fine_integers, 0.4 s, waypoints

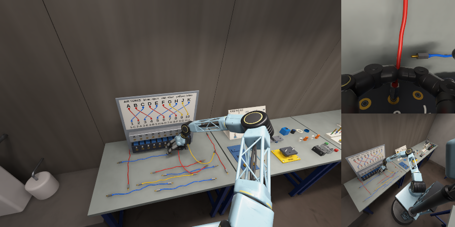R 781 14 64, 7 26 -96, -10 96 25, 0, tips 0 -11 157, 30 95 176, 0 7 159, -30 94 177. Base. Head -9 36. Camera 27 190 1004, 80 -12 -58, -15 -99 0
78083,1440,6381,-1363,30296,3918,0,0,-1107,15705,3034,9489,17601,0,688,15874,-3034,9440,17665,0,0,0,-1509,6208

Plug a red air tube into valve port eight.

78345,1093,6565,-1369,30283,3917,0,0,402,14708,3034,9505,17614,0,-1704,14118,-3034,9436,17670,18,-1,0,-1537,6220
